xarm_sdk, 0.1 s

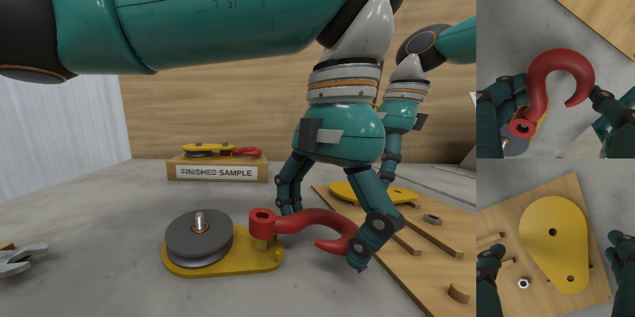R 551 -255 61, 5 19 -98, 95 -30 -1, 126, tips 0 -72 146, 12 71 147, -12 71 147. L 381 -80 42, 0 1 -100, -87 -50 -1, 68, tips 0 47 145, 12 -39 147, -12 -38 146. Base. Head 4 14. Camera 201 6 174, 97 7 -24, 7 -100 0
right.set_servo_cartesian([551.4, -254.9, 61.4, -179.6, -11.1, 72.3])
right.set_gripper_position(850)
right.move_thumb(0.0, -72.4, 145.7)
right.move_index(11.5, 71.5, 146.9)
right.move_middle(-11.5, 71.4, 146.7)
left.set_servo_cartesian([381.3, -80.0, 42.1, -179.3, 0.6, -60.2])
left.set_gripper_position(461)
left.move_thumb(0.0, 46.7, 145.4)
left.move_index(11.5, -39.3, 146.9)
left.move_middle(-11.5, -38.2, 146.5)
base.move(0.0, 0.0, 0.0)
head.move(3.9, 14.0)

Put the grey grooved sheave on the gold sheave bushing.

right.set_servo_cartesian([551.2, -255.0, 61.5, -179.6, -11.1, 72.3])
right.set_gripper_position(847)
right.move_thumb(0.0, -72.0, 145.6)
right.move_index(11.5, 71.4, 146.9)
right.move_middle(-11.5, 70.6, 146.9)
left.set_servo_cartesian([380.3, -80.1, 41.6, -179.2, 0.8, -60.2])
left.set_gripper_position(361)
left.move_thumb(0.0, 20.3, 141.5)
left.move_index(11.5, -18.3, 143.6)
left.move_middle(-11.5, -18.3, 141.9)
base.move(0.0, 0.1, 0.0)
head.move(3.8, 14.0)
